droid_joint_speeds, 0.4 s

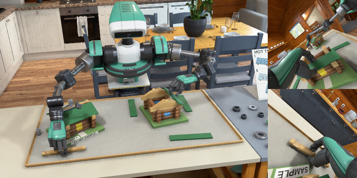R joints 90 39 -58 45 66 -60 -1, 753 -386 842, 0 -1 -100, 100 4 0, 17, tips 15 31 124, 24 63 125, 6 63 125, -10 40 65, -21 39 59. L joints 78 73 -56 101 141 -62 -63, 507 192 946, 6 -49 -87, -18 85 -49, 23, tips 15 -29 123, 24 -65 125, 7 -69 125, -10 -43 56, -22 -42 51. Torso joints 147. Base. Camera 1853 -193 1627, -90 11 -42, 14 99 -4

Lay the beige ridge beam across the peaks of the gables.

[0.08, 0.01, 0.02, 0.02, -0.01, -0.10, 0.01, 1.00, 0.003, 0.023, -0.008, -0.002, -0.012, -0.004, 0.000, -0.012, -0.005, 0.000, 0.000, -0.006, 0.002, 0.003, -0.007, 0.00, 0.00, 0.00, 0.00, 0.00, 0.00, 0.00, 0.75, -0.002, 0.024, 0.003, 0.001, -0.015, 0.000, -0.002, -0.013, 0.003, 0.002, 0.004, 0.009, -0.001, 0.003, 0.006, 0.000, 0.000, 0.000, 0.000]
